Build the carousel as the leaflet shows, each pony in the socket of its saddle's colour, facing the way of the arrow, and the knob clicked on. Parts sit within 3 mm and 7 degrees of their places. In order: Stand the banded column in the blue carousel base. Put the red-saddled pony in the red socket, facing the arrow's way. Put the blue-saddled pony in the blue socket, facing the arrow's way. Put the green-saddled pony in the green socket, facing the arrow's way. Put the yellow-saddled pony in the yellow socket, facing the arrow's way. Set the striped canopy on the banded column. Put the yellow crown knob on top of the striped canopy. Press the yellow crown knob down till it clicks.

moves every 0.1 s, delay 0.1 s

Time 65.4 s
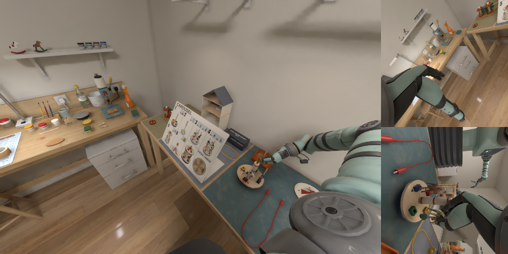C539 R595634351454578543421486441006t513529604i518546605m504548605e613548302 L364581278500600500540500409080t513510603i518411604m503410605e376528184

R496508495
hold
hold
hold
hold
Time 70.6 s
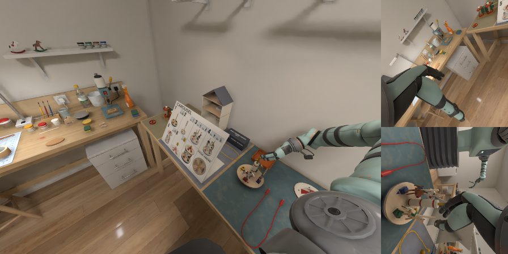C539 R593623349456578544420488441016t513525605i518554605m503554606e616540295 L364582278500600500540500409080t513510603i518411604m503410605e377528182

B456500501
B447499501
B442499501
B441500501
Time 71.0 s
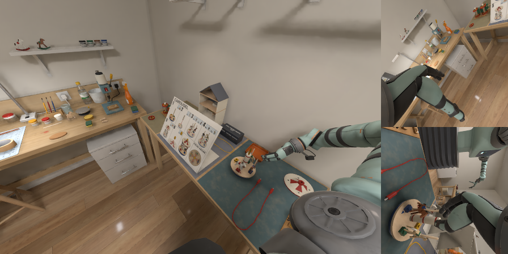C539 R594622348455578544420488441017t513525605i518554605m503554606e618539292 L365581277500600500540500409080t513510603i518411604m503410605e379528179

B442500501
B447500501
B454500501
B464500501
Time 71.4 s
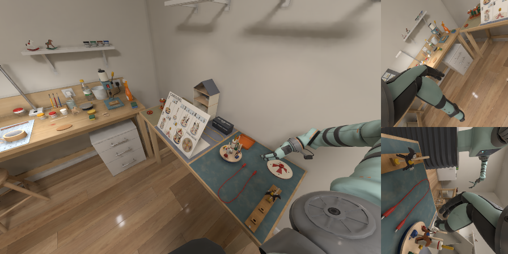C539 R593623350455578544420488441017t513525605i518554605m503554606e615540297 L364581279500600500540500409080t513510603i518411604m503410605e376528185

B477499501
B490499500
hold
hold
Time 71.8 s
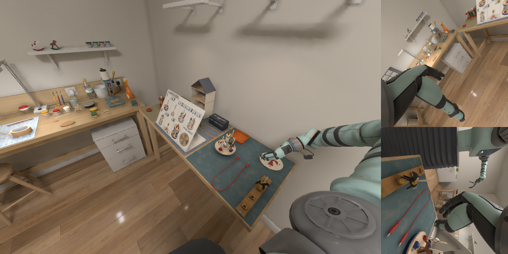C539 R592622351455577545420488441017t513525605i518554605m503554606e614540299 L364581280500600501540501409080t513510603i518411604m503410605e375529187

hold
hold
hold
hold
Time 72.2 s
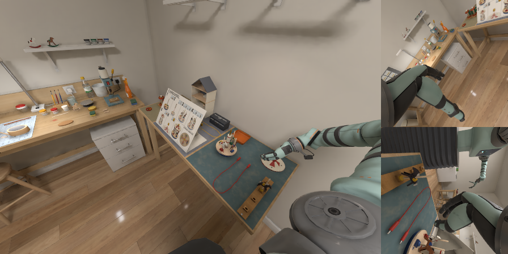C539 R593623349456578544420488441017t513525605i518554605m503554606e616540295 L364582278500600500540500409080t513510603i518411604m503410605e377528182

hold
hold
hold
R497500486500499498500t500498500i500502500m500502500
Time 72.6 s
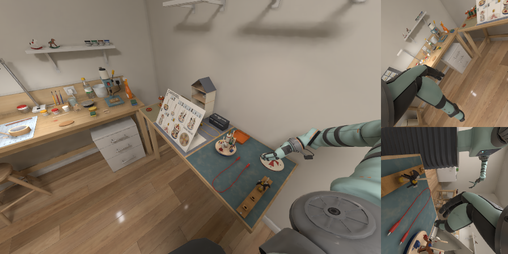C539 R593623349455578544420488441017t513525605i518554605m503554606e616540296 L364581279500600500540500409080t513510603i518411604m503410605e376528184

R496501470500497497500
R495502458500495496500i500502500
R494503454500495495500
R494502462500496496500
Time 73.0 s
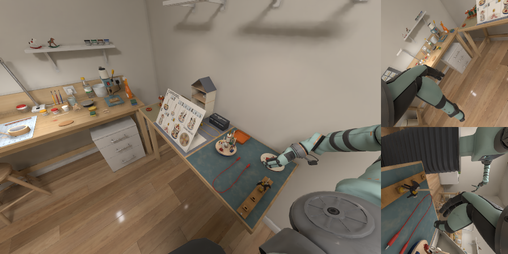C539 R591624338457580542422491438020t513523605i518555605m503555606e618535289 L364581278500600500540500409080t513510603i518411604m503410605e377528183

R496501473499497498500
R498501486499498499500
hold
hold
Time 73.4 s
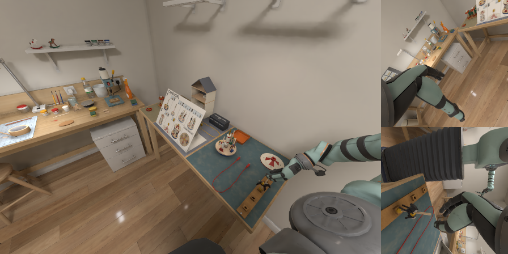C539 R590625326459582541424494435020t513523605i518556605m503556606e619531284 L364581279500600500540500409080t513510603i518411604m503410605e377528184

hold
R500498499
hold
hold
hold
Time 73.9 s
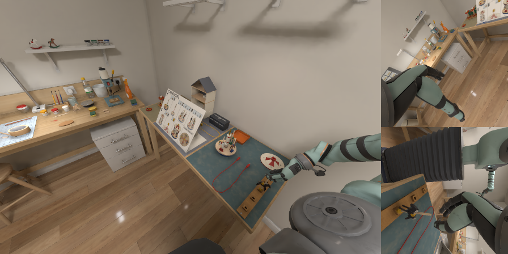C539 R590625326459582540425494434020t513523605i518556605m503556606e619531284 L364581279500600500540500409080t513510603i518411604m503410605e376528184

R500510499
R500521498
R501526498
R501528499
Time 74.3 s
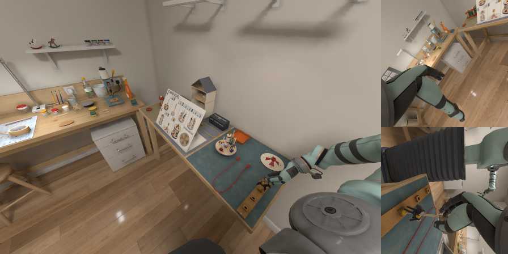C539 R590632326459582540425494434021t513523605i518556605m503556606e619533287 L364581279500600500540500409080t513510603i518411604m503410605e377528184

R501525499
R500521499
R500518499
R500514498
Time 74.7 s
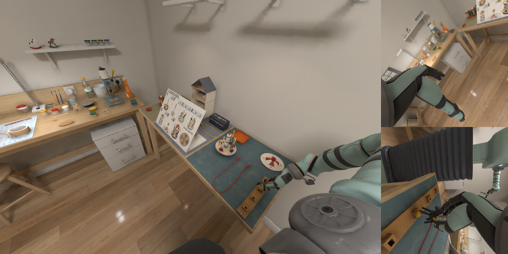C539 R590643326458582540425494434021t513523605i518556605m503556606e617542294 L364581279500600500540500409080t513510603i518411604m503410605e376528184

R500507499
hold
R500499499
Rt500504500i500497500m500496500
Rt500506500i500495500m500494500
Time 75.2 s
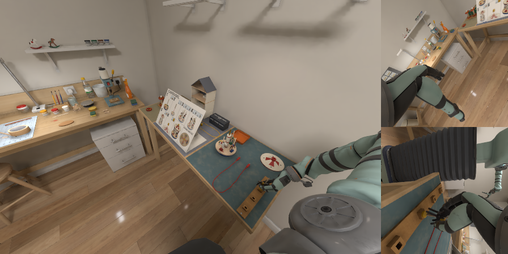C539 R590647326459582540425494434021t513523605i518556605m503556606e617545296 L364581279500600500540500409080t513510603i518411604m503410605e376528184

Ri500495500m500494499
Rt500505500i500495500m500494499
Rt500505500i500495500m500494500
Rt500505500i500495500m500495500
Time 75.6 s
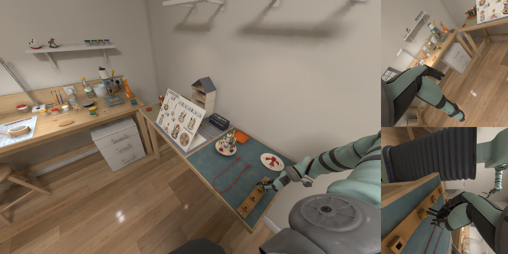C539 R590647326459582540425494434009t513528605i518551605m503549605e617545296 L364581279500600500540500409080t513510603i518411604m503410605e376528184

Rt500500499i500494500m500501500
Rt500504499i500498499m500499499
hold
Rt500505499i499501499m500498499
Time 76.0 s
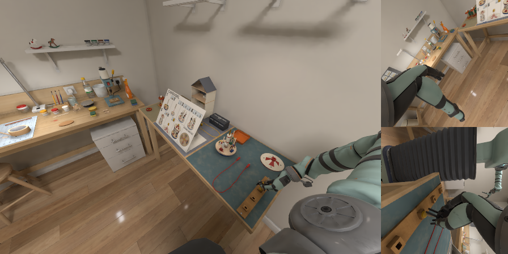C539 R590647326459582540425494434006t513528605i518547606m503548606e617545296 L364581279500600500540500409080t513510603i518411604m503410605e376528184

R500497499
R500493499
R500487499
R500481499i500498499
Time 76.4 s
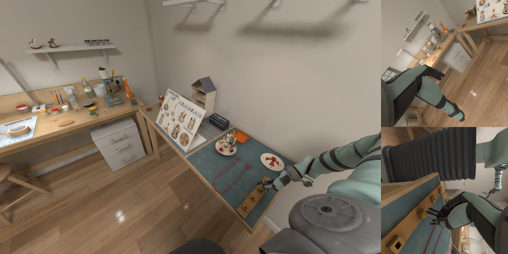C539 R590646326459582540425494435006t513529605i517549605m503548605e617544295 L364581279500600500540500409080t513510603i518411604m503410605e376528184

R500477499
R500477499500499500500
R500480499
R500487499
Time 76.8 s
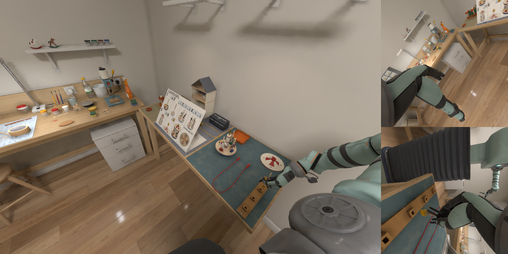C539 R590637326459582540425494434006t513529605i517548605m503548605e618538291 L364581279500600500540500409080t513510603i518411604m503410605e376528184

hold
hold
hold
hold
R498495514501505500500
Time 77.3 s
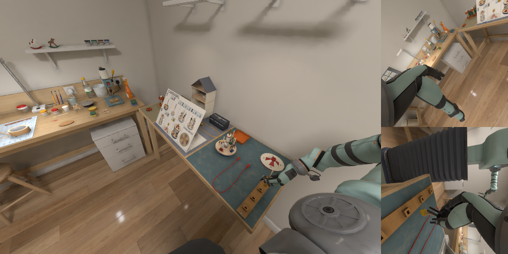C539 R590634325459582540425494434006t513529605i517548605m503548605e618536289 L364581279500600500540500409080t513510603i518411604m503410605e376528184

R495491529501511500500
R493488539501515500500
R492486546501518501500
R492485549502519501500
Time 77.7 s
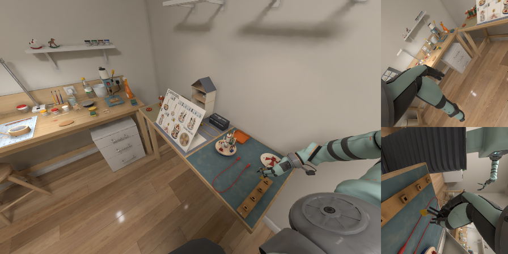C539 R588630340466581547415495448006t513529605i517548605m503548605e617536291 L364581279500600500540500409080t513510603i518411604m503410605e376528184

R492486550502519500500
R492485550502520500500
R492485550502520500500
R491485550502519500500e492504515
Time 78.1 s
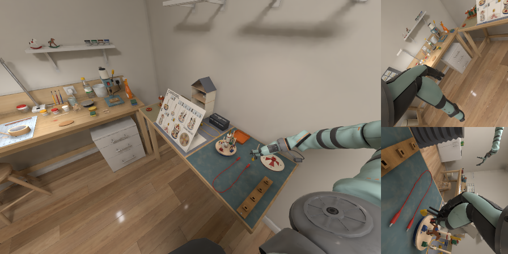C539 R585625363481580556403495475006t513529605i517548605m503548605e616539296 L364581279500600500540500409080t513510603i518411604m503410605e376528184

R491485550502519499500e490503517
R492484550502520499500e489503518
R492484550502520499500
R492485550502519499500
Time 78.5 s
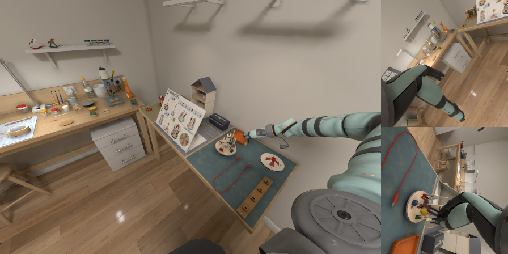C539 R582620383497580560400496500006t513529605i517548605m503548605e612540302 L364582279500600500540500409080t513510603i518411604m503410605e376528184

R491486550502519499500
R489488546502520499500
R486492540502520499500
R481498529502519499500
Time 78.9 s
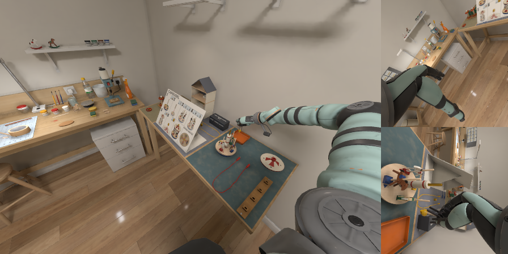C539 R577615407517579559406496533006t513529605i517548605m503548605e600542315 L364582278500600500540500409080t513510603i518411604m503410605e377528183

R476505518502519499500
R470514505501520498500
R465521495501520498500
R463526487501519498500
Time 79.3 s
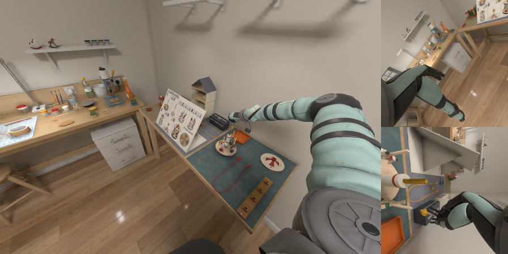C539 R568618413533578554417497556006t513529605i517548605m503548605e591541321 L364582278500600500540500409080t513510603i518411604m503410605e377528183

R464529483501517498500
R475527484501513499500
R488524486500508500500
R498521488500504500500
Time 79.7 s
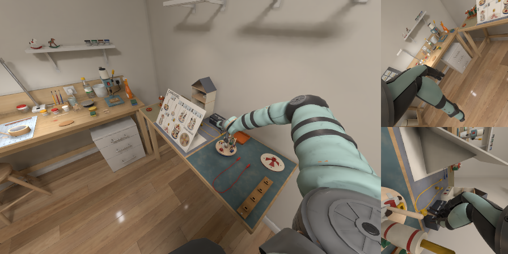C539 R554632407547576544435497576006t513529605i517548605m503548605e581548328 L364582278500600500540500409080t513510603i518411604m503410605e377528183

R503517490
R503509494
hold
R501499499
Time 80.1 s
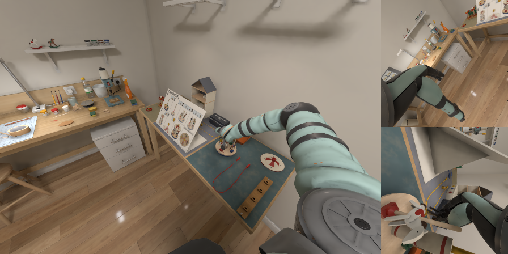C539 R554638404548576543436497577006t513529605i517548605m503548605e581551328 L364582278500600500540500409080t513510603i518411604m503410605e377528183

hold
hold
hold
hold
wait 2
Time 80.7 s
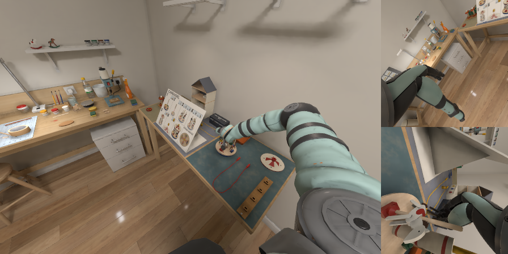C539 R555638403548576543436497577006t513529605i517548605m503548605e582552328 L364582278500600500540500409080t513510603i518411604m503410605e377528183

R501499499
hold
hold
R501498499
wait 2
R500500499500500499500
R500501499500499498500
R500503499
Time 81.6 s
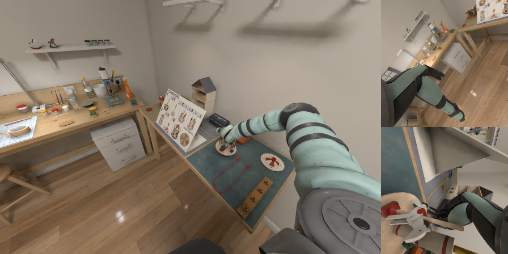C539 R554639403549576543436498577006t513529605i517548605m503548605e581552328 L364582278500600500540500409080t513510603i518411604m503410605e377528183

R501504499
R501502499
hold
hold
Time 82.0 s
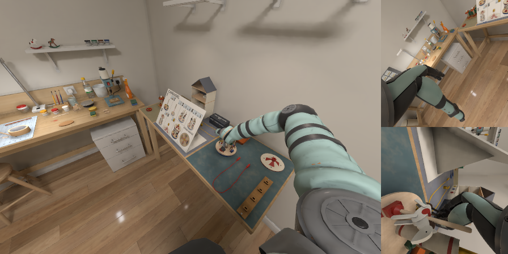C539 R555640403549576543436499576006t513530605i517548605m503548605e581553328 L364582278500600500540500409080t513510603i518411604m503410605e377528183

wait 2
R500501499
R500503499t499503499i500499500
R501502499t500501500i500499500m500499500
R501500499t500499500i500501500m500501500
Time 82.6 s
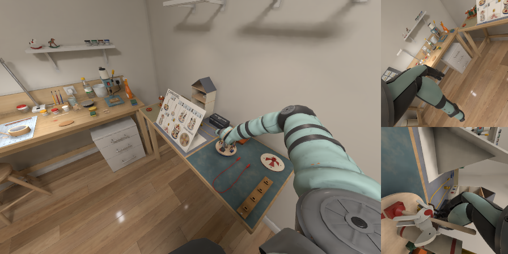C539 R554642403549575543436499576006t513529605i517548605m503548605e581554328 L364582278500600500540500409080t513510603i518411604m503410605e377528183

Rt500498500m500502500
Rt500498500i500503500m500502500
Rt500497500i500503500m500503500
Rt500496500i500504500m500505500
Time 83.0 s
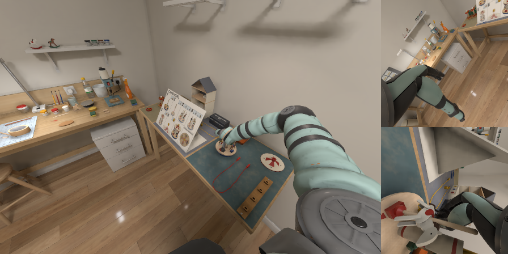C539 R555642403549575543436499576010t513527605i517550605m503550606e581554328 L364582278500600500540500409080t513510603i518411604m503410605e377528183

Rt500497500m500504500
hold
Rt500500499
R500497499
R500487499
